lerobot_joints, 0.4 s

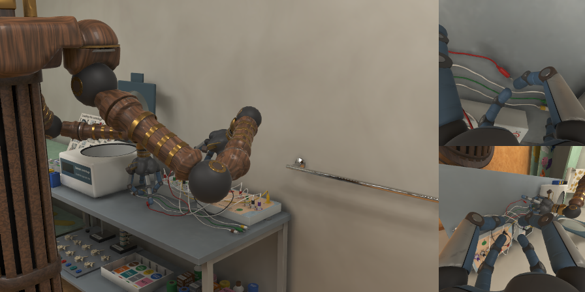R joints 86 60 -90 121 102 -80 -12, 517 -251 272, 0 71 -71, 71 50 50, 45, tips 0 -33 179, 32 0 179, 0 32 179, -32 0 179. L joints 56 56 -103 109 54 -89 26, 578 193 42, 0 0 -100, -86 50 0, 12, tips 0 17 162, 145 0 158, 0 -14 161, -145 0 158. Torso joints 432. Base. Camera -650 -1413 755, 71 66 -24, 68 -73 -1
{"right_j1.pos": 86.2, "right_j2.pos": 60.3, "right_j3.pos": -90.0, "right_j4.pos": 120.6, "right_j5.pos": 101.8, "right_j6.pos": -79.8, "right_j7.pos": -12.1, "right_grip.pos": 23, "right_thumb_x.pos": 0.0, "right_thumb_y.pos": -32.7, "right_thumb_z.pos": 179.2, "right_index_x.pos": 31.8, "right_index_y.pos": -0.1, "right_index_z.pos": 178.9, "right_middle_x.pos": 0.1, "right_middle_y.pos": 31.7, "right_middle_z.pos": 179.0, "right_ring_x.pos": -32.0, "right_ring_y.pos": 0.2, "right_ring_z.pos": 179.0, "left_j1.pos": 55.9, "left_j2.pos": 56.1, "left_j3.pos": -103.2, "left_j4.pos": 108.5, "left_j5.pos": 53.7, "left_j6.pos": -89.5, "left_j7.pos": 26.4, "left_grip.pos": 6, "left_thumb_x.pos": 0.0, "left_thumb_y.pos": 17.5, "left_thumb_z.pos": 161.6, "left_index_x.pos": 144.8, "left_index_y.pos": -0.1, "left_index_z.pos": 158.3, "left_middle_x.pos": 0.0, "left_middle_y.pos": -13.9, "left_middle_z.pos": 161.3, "left_ring_x.pos": -145.2, "left_ring_y.pos": -0.1, "left_ring_z.pos": 157.9, "t1.pos": 431.6, "forward.pos": 0.0, "left.pos": 0.0, "turn_left.pos": 0.0}

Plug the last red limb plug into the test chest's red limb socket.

{"right_j1.pos": 86.2, "right_j2.pos": 60.3, "right_j3.pos": -90.0, "right_j4.pos": 120.6, "right_j5.pos": 101.8, "right_j6.pos": -79.8, "right_j7.pos": -12.1, "right_grip.pos": 23, "right_thumb_x.pos": 0.0, "right_thumb_y.pos": -32.6, "right_thumb_z.pos": 179.2, "right_index_x.pos": 32.2, "right_index_y.pos": -0.1, "right_index_z.pos": 179.1, "right_middle_x.pos": 0.1, "right_middle_y.pos": 32.7, "right_middle_z.pos": 179.4, "right_ring_x.pos": -32.2, "right_ring_y.pos": 0.2, "right_ring_z.pos": 179.3, "left_j1.pos": 55.9, "left_j2.pos": 56.0, "left_j3.pos": -103.2, "left_j4.pos": 108.5, "left_j5.pos": 53.6, "left_j6.pos": -89.4, "left_j7.pos": 26.5, "left_grip.pos": 6, "left_thumb_x.pos": 0.0, "left_thumb_y.pos": 15.8, "left_thumb_z.pos": 163.2, "left_index_x.pos": 146.1, "left_index_y.pos": -0.1, "left_index_z.pos": 157.2, "left_middle_x.pos": 0.0, "left_middle_y.pos": -16.0, "left_middle_z.pos": 163.5, "left_ring_x.pos": -146.2, "left_ring_y.pos": -0.1, "left_ring_z.pos": 157.2, "t1.pos": 431.6, "forward.pos": -0.1, "left.pos": 0.0, "turn_left.pos": 0.0}
